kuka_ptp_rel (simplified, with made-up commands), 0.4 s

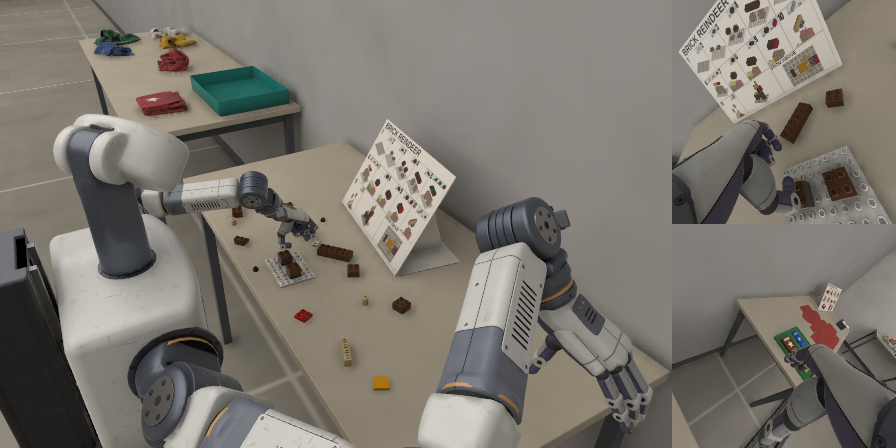R joints 134 65 -109 103 -106 111 -90, 498 -439 328, 0 0 -100, 42 -91 0, 96, tips 15 -12 123, 21 106 124, 4 106 125, -13 107 122, -28 104 102. L joints 3 72 -5 120 50 -68 40, 486 401 52, 0 0 -100, -99 -12 0, 25, tips 17 -19 106, 17 -75 107, 6 -43 74, -10 -41 63, -22 -40 57. Torso joints 595. Base. Camera 25 -700 853, 39 75 -53, 88 -48 -2

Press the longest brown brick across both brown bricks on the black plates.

R: PTP_REL {A1 0.02, A2 0.12, A3 -0.01, A4 0.10, A5 -0.03, A6 -0.02, A7 -0.01}
L: PTP_REL {A1 20.72, A2 -16.17, A3 -14.30, A4 -7.46, A5 -17.64, A6 -19.53, A7 13.99}
L: GRIP(25.3)
L: SET_ring({ring_x 0.0, ring_y 0.0, ring_z 1.4})
L: SET_little({little_x 0.7, little_y -0.1, little_z 1.5})
